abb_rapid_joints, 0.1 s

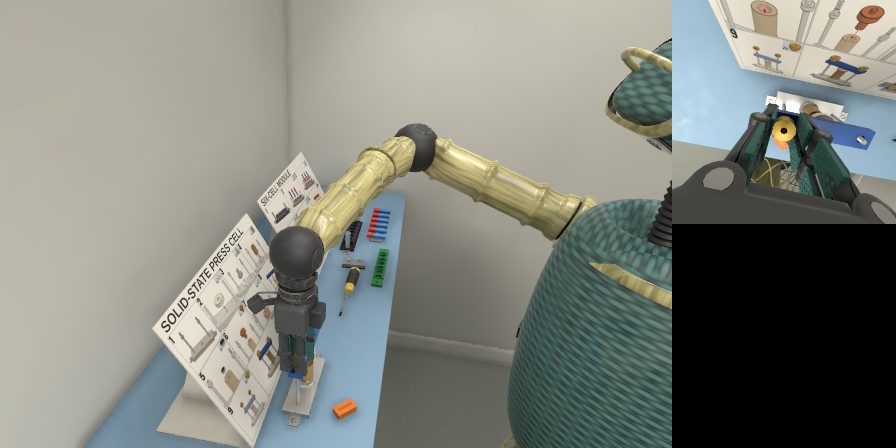R joints 106 -6 86 98 105 82 78, 495 345 142, 0 0 -100, 42 -91 0, 27. Torso joints 619. Base. Camera 79 753 737, 56 -68 -47, -76 -65 3
MoveAbsJ [106.0,-6.2,86.3,97.9,105.0,82.5,77.7], vmax, fine, tool0;
g_MoveTo 26.7;
Set_torso [618.7];
Set_base [0.0,0.0,0.0];

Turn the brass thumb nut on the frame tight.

MoveAbsJ [106.9,-6.4,85.6,97.8,105.8,81.6,87.5], vmax, fine, tool0;
g_MoveTo 20.9;
